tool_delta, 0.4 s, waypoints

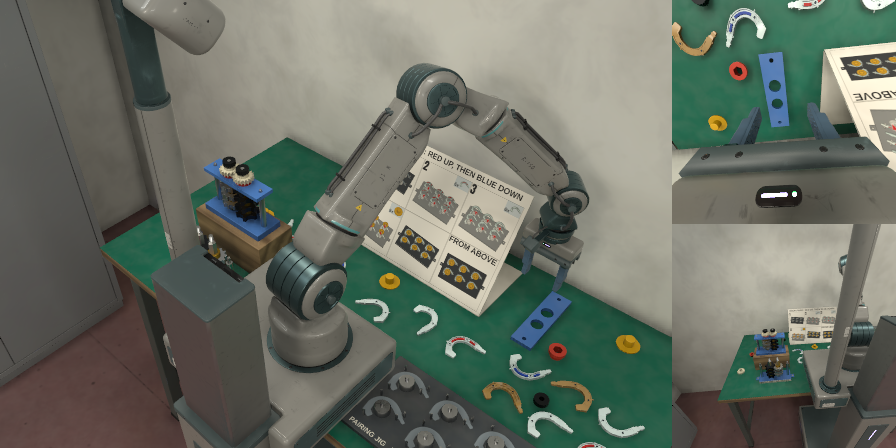R 427 1003 977, -2 100 0, -73 -1 69, 63. Base. Camera 1971, -1 66 75, 100 1 0

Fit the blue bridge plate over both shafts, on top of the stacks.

R481477594501499500500 B500500500
